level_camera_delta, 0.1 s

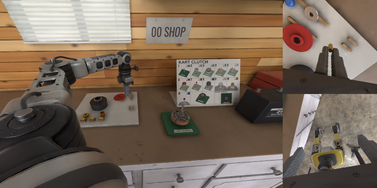R 285 15 15, 0 100 0, 64 0 -77, 110. L -91 350 560, 0 100 0, 52 0 -85, 8. Base. Head 50 33. Camera 448, 0 54 84, 100 0 0

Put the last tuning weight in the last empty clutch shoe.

R500500500 L524461484500500500492 B500500500
